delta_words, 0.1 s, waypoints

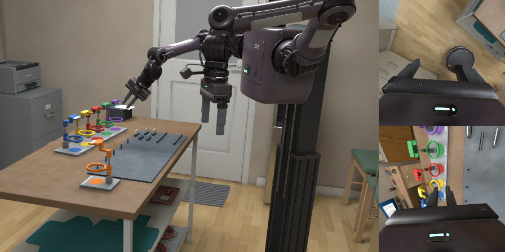R -270 451 1863, -58 80 17, 77 60 -19, 18. L 80 309 1090, 0 100 0, -29 0 96, 110. Base. Camera 661, 1 28 96, 100 -5 0

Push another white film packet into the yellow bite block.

R right 34 down 25 away 32 tipnear 3 ccw 1 tipright 12 L right 0 tipaway 0 B501500500
